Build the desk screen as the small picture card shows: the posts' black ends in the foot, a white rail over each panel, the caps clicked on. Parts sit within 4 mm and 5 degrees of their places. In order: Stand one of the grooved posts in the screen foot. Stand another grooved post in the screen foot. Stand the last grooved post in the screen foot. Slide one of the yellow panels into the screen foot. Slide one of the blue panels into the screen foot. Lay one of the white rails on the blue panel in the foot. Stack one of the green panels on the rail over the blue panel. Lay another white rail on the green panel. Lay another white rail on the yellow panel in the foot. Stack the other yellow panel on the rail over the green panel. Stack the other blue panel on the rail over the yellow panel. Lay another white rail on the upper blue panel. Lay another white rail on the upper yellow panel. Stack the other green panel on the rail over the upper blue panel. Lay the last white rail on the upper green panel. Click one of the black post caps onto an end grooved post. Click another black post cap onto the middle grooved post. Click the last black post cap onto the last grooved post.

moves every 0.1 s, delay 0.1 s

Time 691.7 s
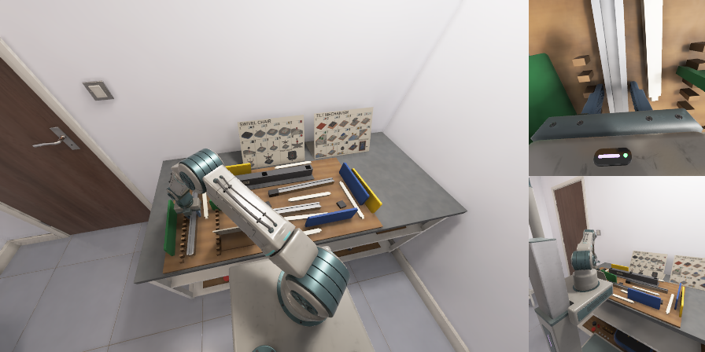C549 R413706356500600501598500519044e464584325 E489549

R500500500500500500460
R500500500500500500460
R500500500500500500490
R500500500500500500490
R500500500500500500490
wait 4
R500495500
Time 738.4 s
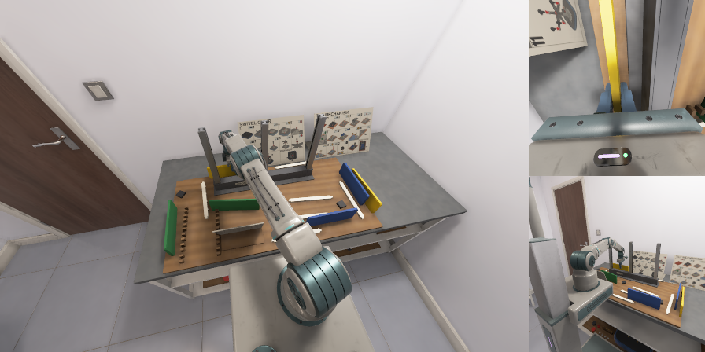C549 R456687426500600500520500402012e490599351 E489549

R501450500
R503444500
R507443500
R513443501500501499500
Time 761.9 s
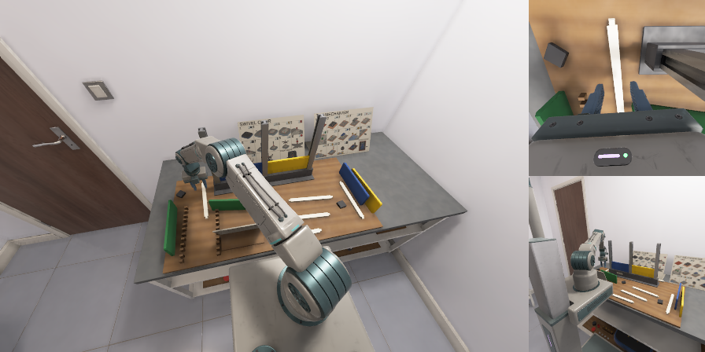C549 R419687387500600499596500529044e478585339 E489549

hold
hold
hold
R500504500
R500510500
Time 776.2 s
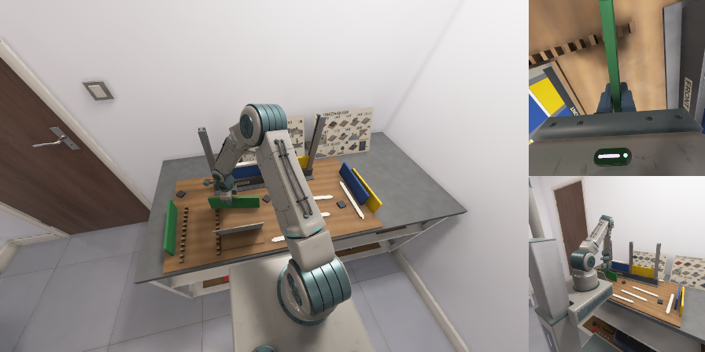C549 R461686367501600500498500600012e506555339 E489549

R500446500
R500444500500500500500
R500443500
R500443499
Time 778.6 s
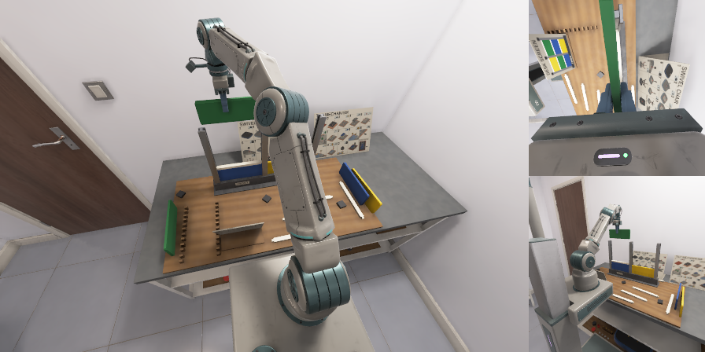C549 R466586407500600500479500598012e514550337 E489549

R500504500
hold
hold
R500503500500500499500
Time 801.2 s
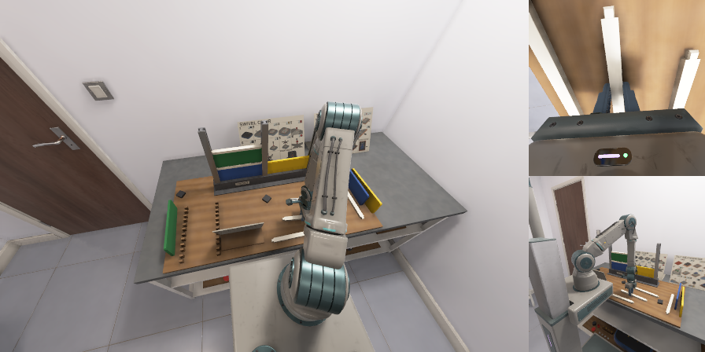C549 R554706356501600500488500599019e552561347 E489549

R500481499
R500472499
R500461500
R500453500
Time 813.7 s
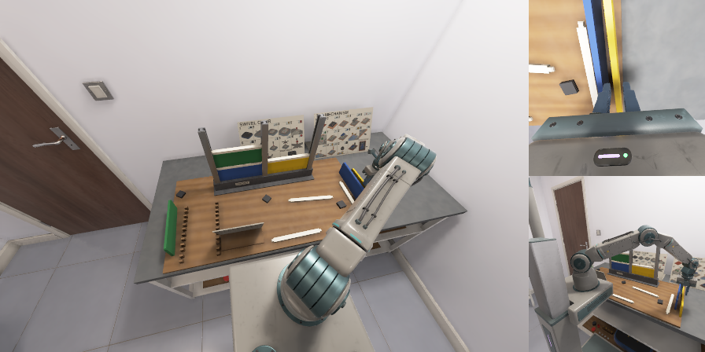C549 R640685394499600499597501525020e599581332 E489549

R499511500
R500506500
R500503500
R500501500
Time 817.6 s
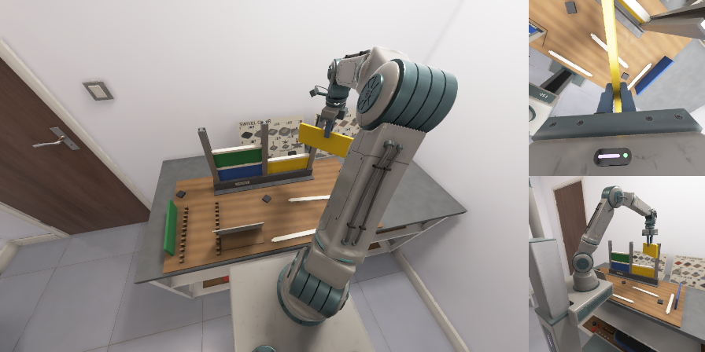C549 R562602394507600495556501583011e554528311 E489549

R448472504501486501500
R448474505501486501500
R446477507500486501500
R446480508500486502500
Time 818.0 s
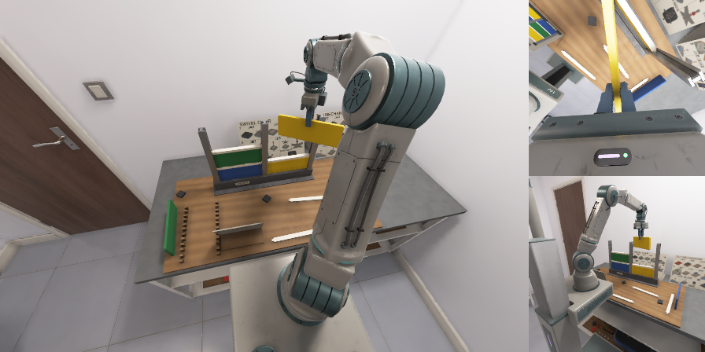C549 R541591396506600497538500592011e547527311 E489549

R444482510500486502500
R444484511501486502500
R444486512501486501500e486511521
R444488512501486502500
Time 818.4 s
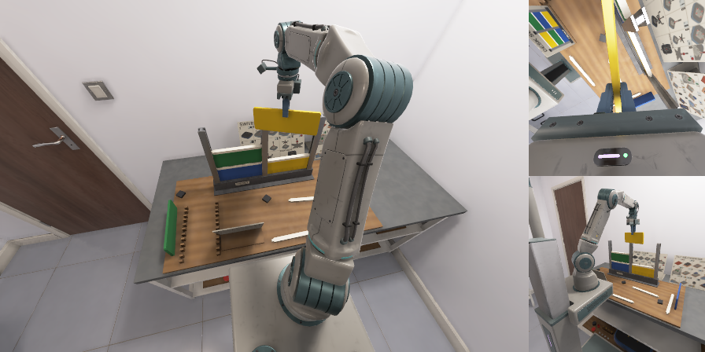C549 R518584399504600499519500598011e541531318 E489549

R444490512500486502500
R443492512500486502500
R442494513500486502500
R444495513500486502500
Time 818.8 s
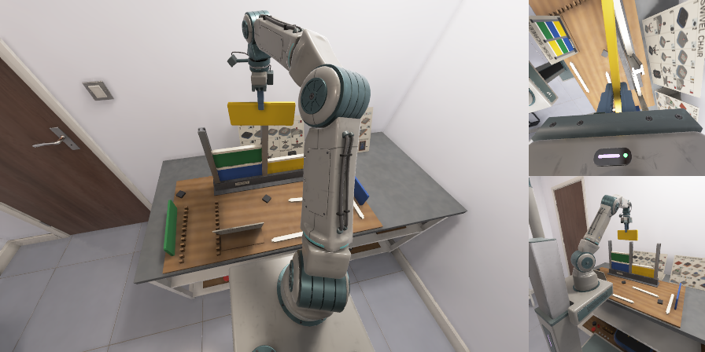C549 R494580404502600499499501600011e531539329 E489549

R451497512500488501500
R458499511500490501500
R469502508500492501500
R479505505500495501500
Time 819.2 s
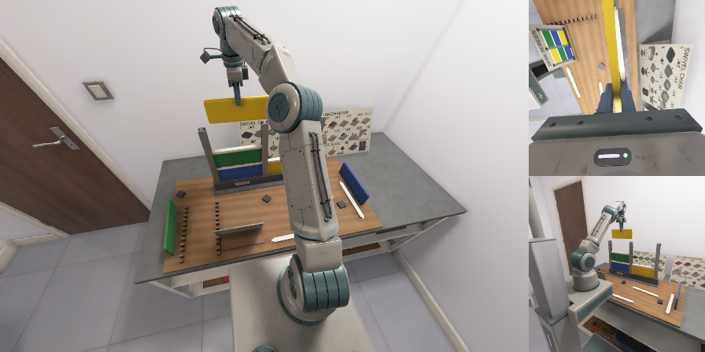C549 R475579408501600499482501598011e516550338 E489549

R490506502
R497507500
hold
R501501500
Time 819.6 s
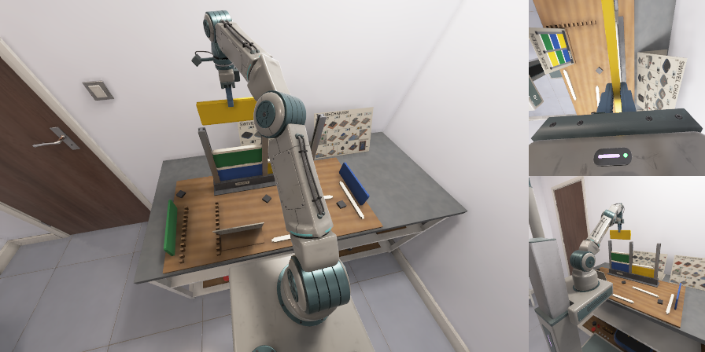C549 R471582409500600499479501598011e515551339 E489549

R500500500500499500500
hold
hold
R500502499
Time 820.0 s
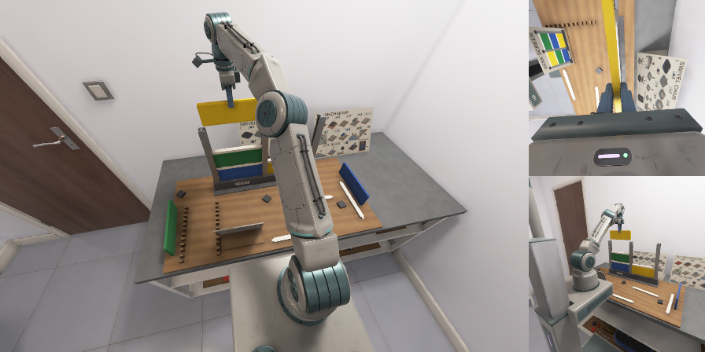C549 R471582409500600499478501598011e514552339 E489549

R500505498500501500500
R500508499
R500509499
R500510500
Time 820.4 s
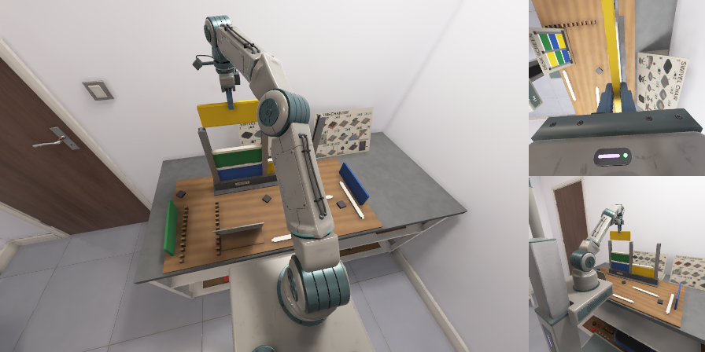C549 R470585409500600499479501598011e516550338 E489549

R500510500
R500512500
R500515500
R500523499
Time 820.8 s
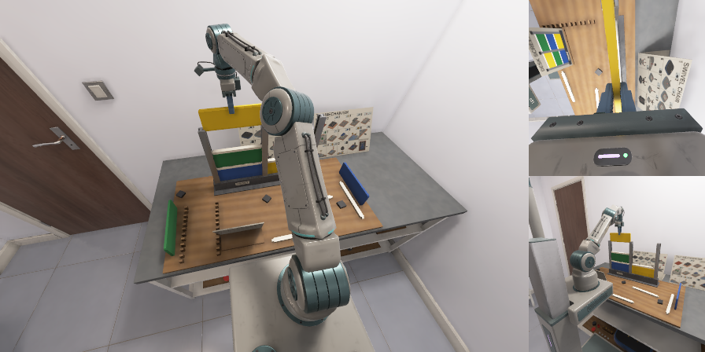C549 R470590409500600499479501598011e518549338 E489549

R500530499
R501535500
R500537500
R500534500e508504505
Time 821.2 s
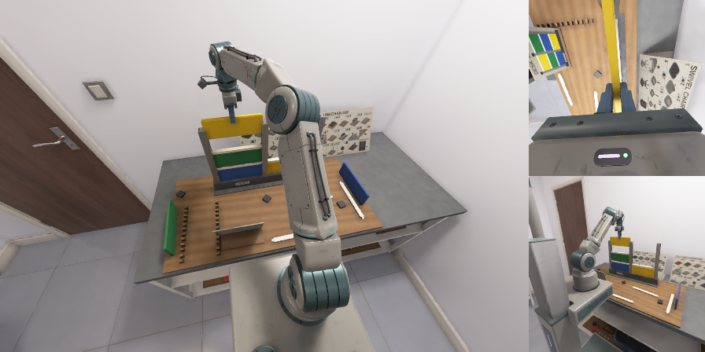C549 R470603409500600499479501598011e521549338 E489549

R500529500
R501523500
R501518499
R500511499
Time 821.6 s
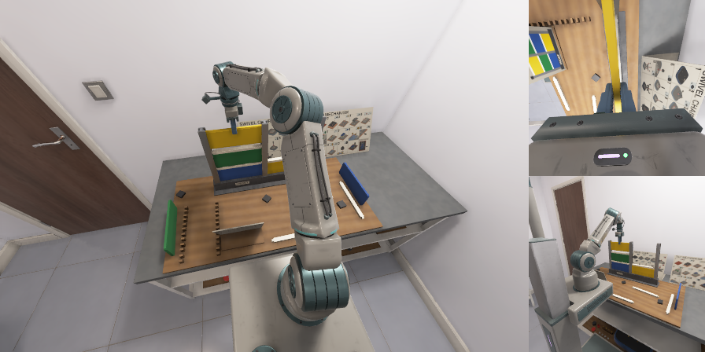C549 R470615409500600499479501598011e523550339 E489549

R500506500
R500503500
hold
hold
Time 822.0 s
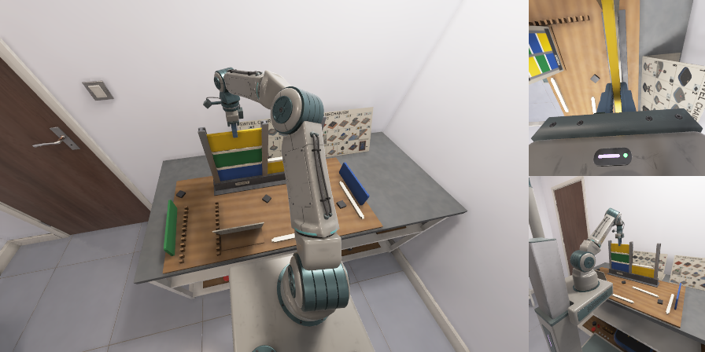C549 R470618409501600500479501598011e523550340 E489549

hold
R500501500500500500517
hold
hold
hold
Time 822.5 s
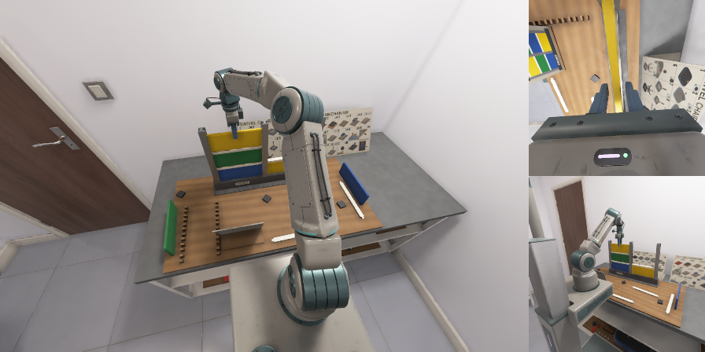C549 R470618409501600500479501598028e523550340 E489549

R500499500
R500494500
R500488500
R500479500
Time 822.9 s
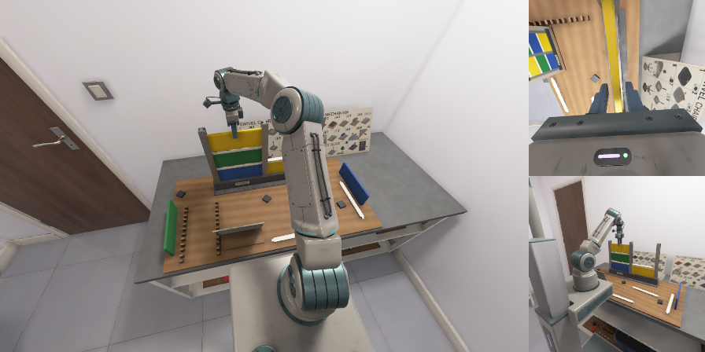C549 R470616409501600500479501598028e523550339 E489549

R501473500
R503474500500501500500
R506479500500502500500
R517484500499505500500
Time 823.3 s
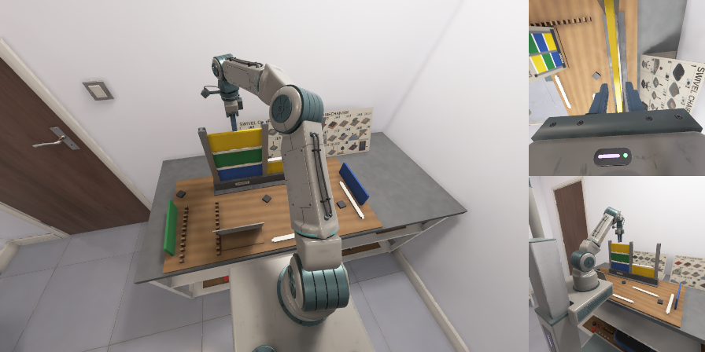C549 R471606409500600500480500598028e523548338 E489549

R530485500500509501500
R544486500500513501500
R552487500500516501508
R555492501500517501500
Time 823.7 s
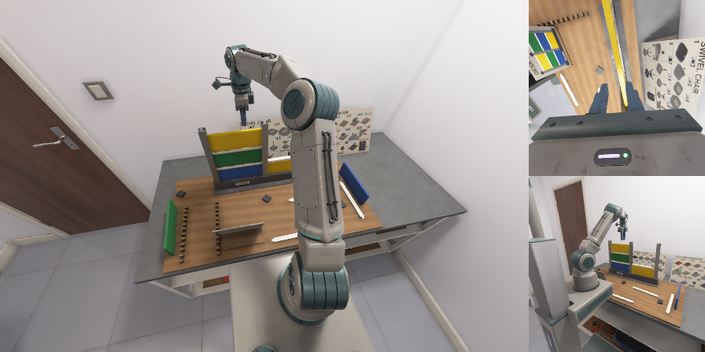C549 R487600409499600500497500600030e531543333 E489549

R556495500500517500500
R557499500500517500500
R557503500500517501500
R557508500500516501500
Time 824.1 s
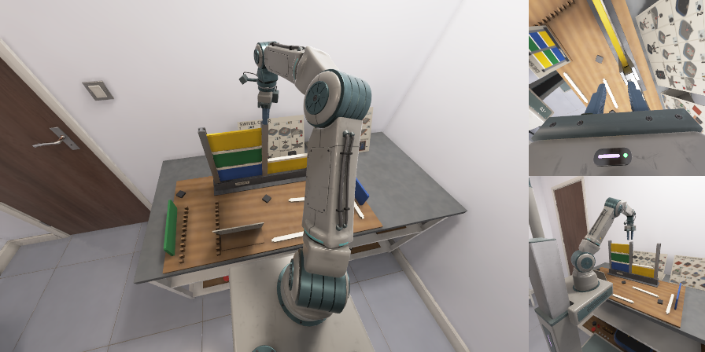C549 R511599410498600500522500598036e542537327 E489549

R556511500500515500500
R554515500500515500500e523499495
R554518500500515500500
R554520500500515500500
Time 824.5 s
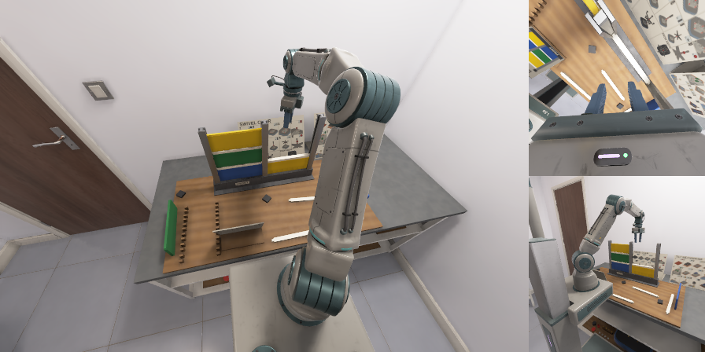C549 R533605410498600501543500590036e551536324 E489549

R553521500500515500500
R551523500500515500500
R552525500499515499500
R552525500500515499500
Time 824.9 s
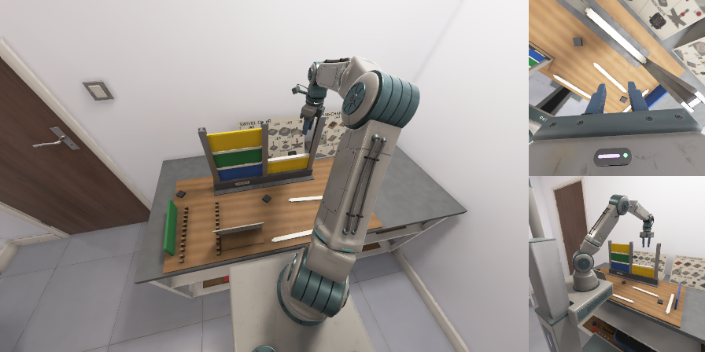C549 R555615411498600501561501579036e558538324 E489549

R551525499500516500500
R551525499500516500500
R551526499500515500500
R551527500500515499500
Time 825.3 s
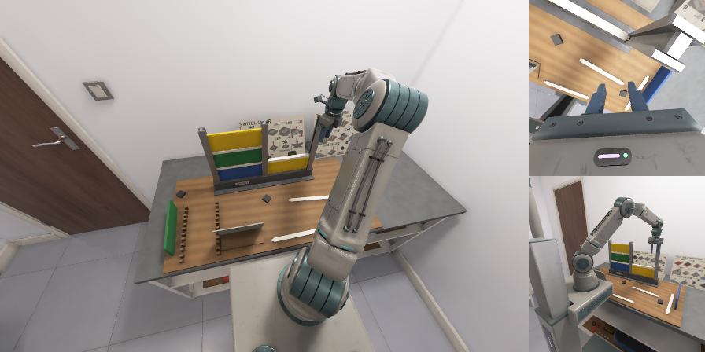C549 R576625411498600501577501564036e566543327 E489549

R550527499500515499500
R550527499500514499500
R550527499500514500500
R550528499500513500500
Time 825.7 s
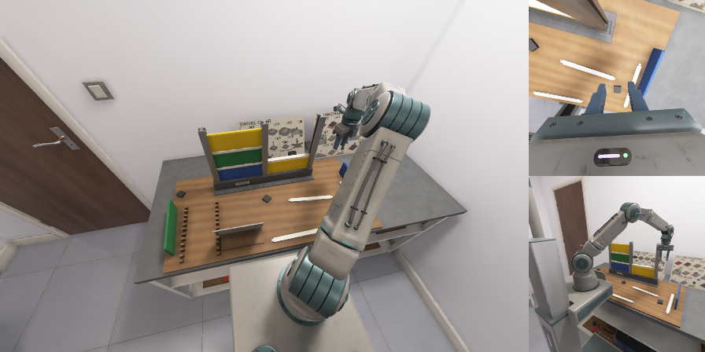C549 R597636411499600501589501546036e574551330 E489549

R549529499499513499500
R547531499499512499500
R546533499500511499500
R542535499500510500500
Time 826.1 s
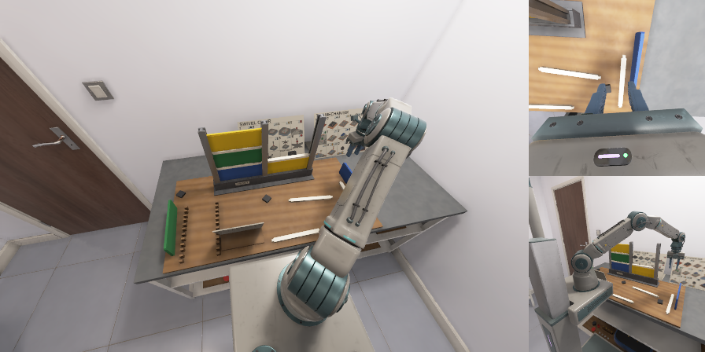C549 R617649411499600500595501530036e583563335 E489549

R536536499500508500500
R525534500500506500500
R515529500
R507521500500502499500
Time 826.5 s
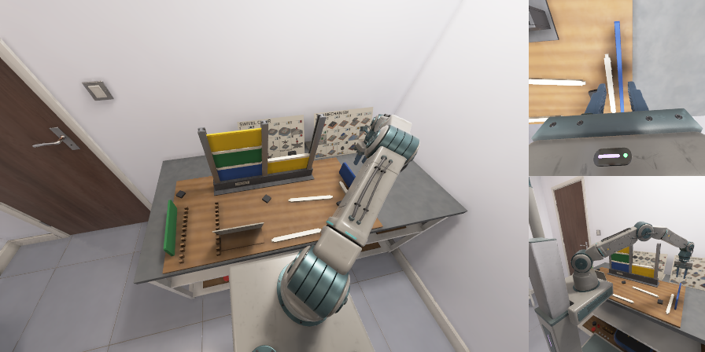C549 R628663411499600500598501521036e589576338 E489549

R502514499
R500506500
hold
hold
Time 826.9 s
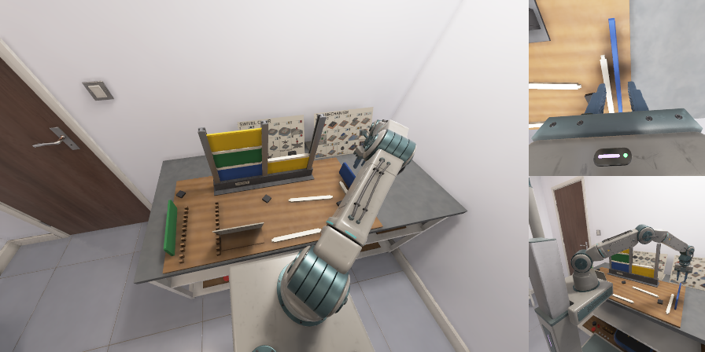C549 R629667411500600500598500521036e590578339 E489549

hold
R499504500
R500511500
R500522500500499500500
R500530500e507517502
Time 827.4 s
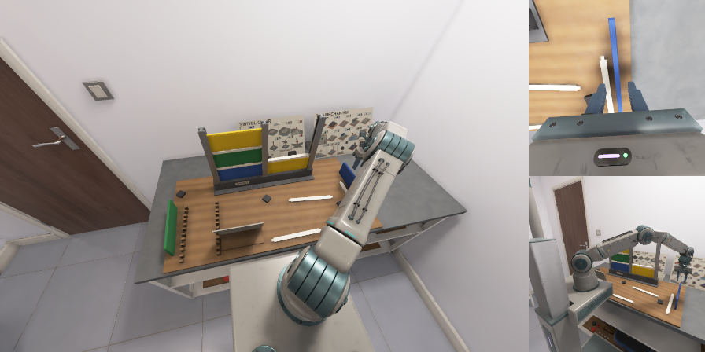C549 R629671411500600500598500521036e590580339 E489549

R499535500
R500537500
R500534500
R499529500
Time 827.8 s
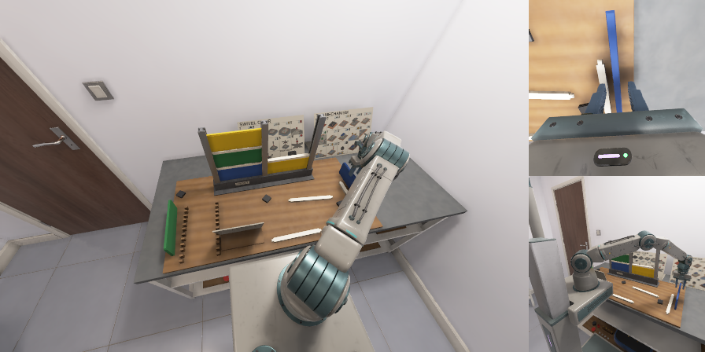C549 R629686411500600499598500521036e592589341 E489549

R499523500
R500518500
R500512500
R500507500
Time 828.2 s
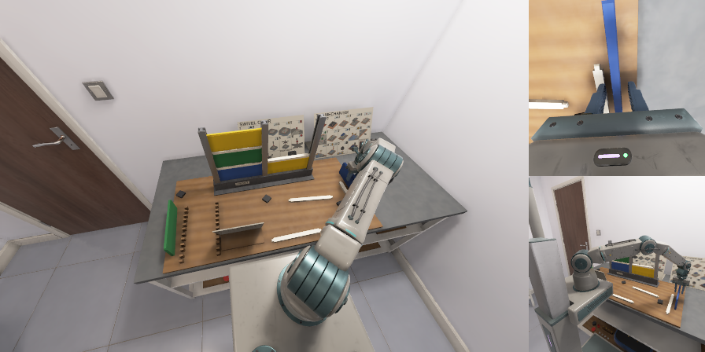C549 R629694411500600499598500521036e593595342 E489549

R500503500
hold
hold
R500500500500500500464
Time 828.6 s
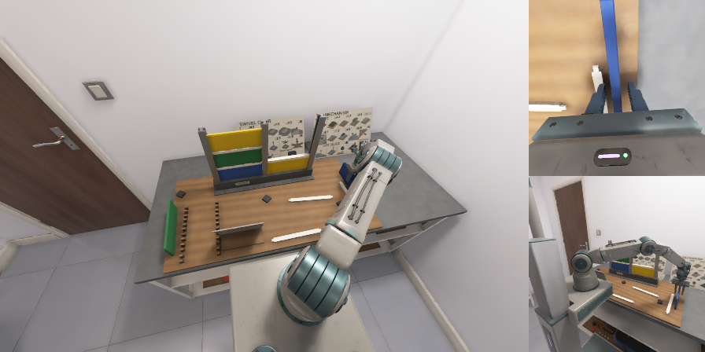C549 R629695411500600500598500521036e593595342 E489549

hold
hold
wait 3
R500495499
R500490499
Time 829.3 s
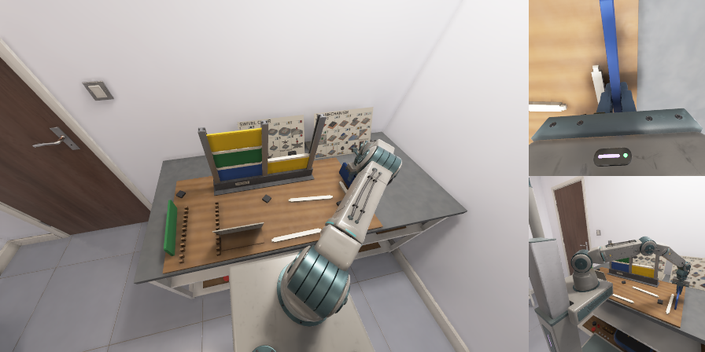C549 R629695411500600500598500521012e593595342 E489549

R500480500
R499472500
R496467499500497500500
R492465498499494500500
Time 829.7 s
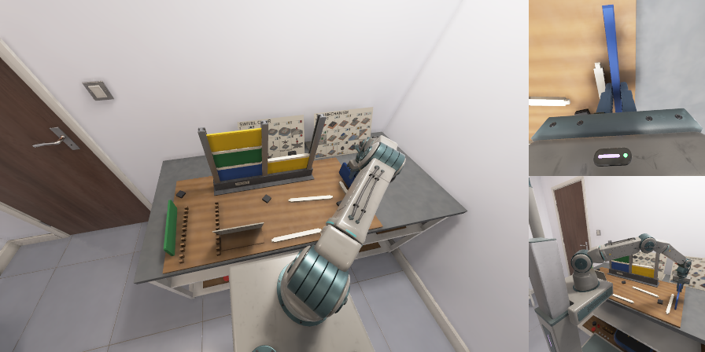C549 R629686411500600500598500522012e592587341 E489549

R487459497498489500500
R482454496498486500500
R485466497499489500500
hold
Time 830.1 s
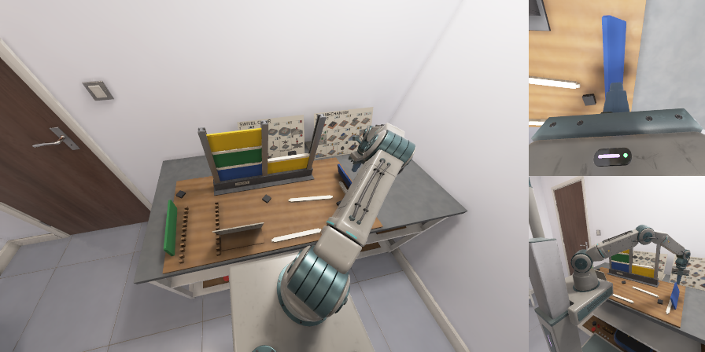C549 R623669409500600498593500537000e588574337 E489549

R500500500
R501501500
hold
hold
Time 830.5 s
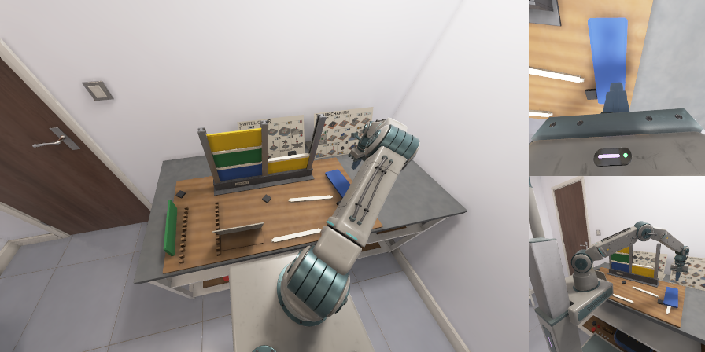C549 R622668409500600498592500539000e588574337 E489549

hold
R500496500500500500540
R499491499500500500540
R499491497501501500540
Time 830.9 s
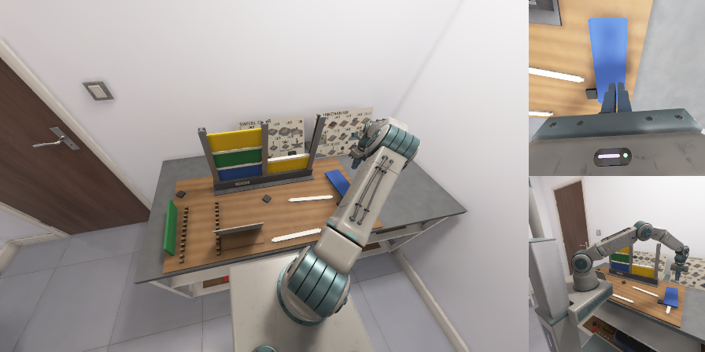C549 R622666409500600498592500539034e588573337 E489549

R498495495501502500540
R495502493501504500540
R492510491501505500537
R492521491500504500500
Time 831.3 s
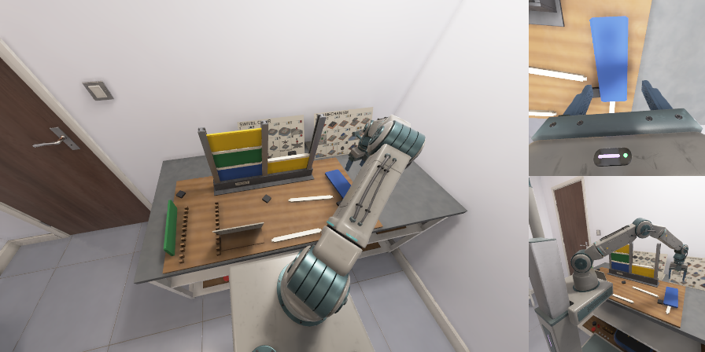C549 R620667406500600500594500534109e588569335 E489549

R494528493500503500500
R496530496500502500500
R498526499
R499519500
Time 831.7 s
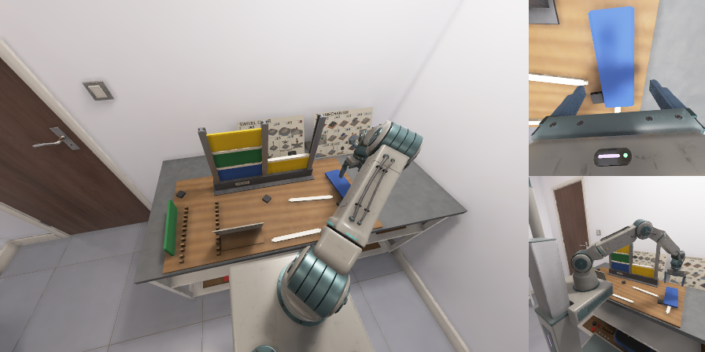C549 R619678404500600499595500531109e588572337 E489549

R500512500
R500505500
hold
hold
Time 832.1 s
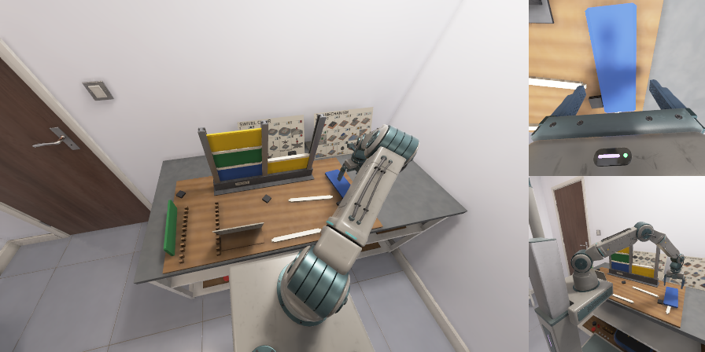C549 R619681404500600500595500531109e589574338 E489549

hold
R500506500
R500513499
R500525499
R500533500
